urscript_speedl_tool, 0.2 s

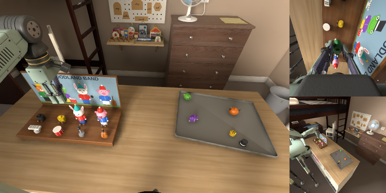R -332 363 404, 1 100 0, -3 0 100, 24. Base. Head 5 42. Camera 1351, 0 67 74, 100 0 0

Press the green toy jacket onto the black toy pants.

speedl(in_tool([0.294, 0.033, 0.165, 0.01, -0.01, 0.19]), a=5)
rq_move(224)
set_base([0.000, 0.000, 0.00])
set_head([0.00, 0.00])
